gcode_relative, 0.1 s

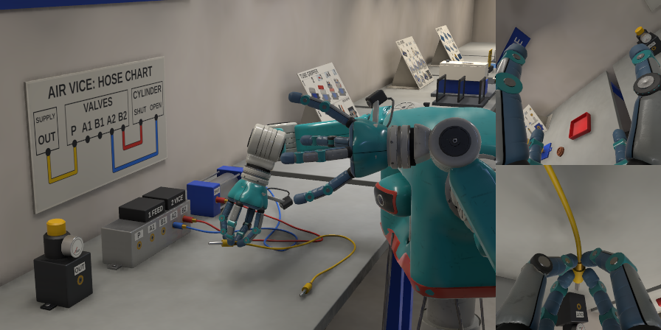R 453 -37 86, 31 23 -92, 39 86 34, 12, tips 0 -10 123, 13 0 123, 0 15 124, -15 0 123. L 356 419 385, 97 -25 -7, -25 -97 -4, 126, tips 0 73 123, 73 0 123, 0 -73 123, -73 0 123. Base. Camera 434 1466 623, -1 -97 -24, -100 1 0

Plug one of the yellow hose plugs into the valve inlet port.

T1 G91 G1 X11.8 Y-3.2 Z-1.9 A1.5 B0.7 C-5.1 S0.0
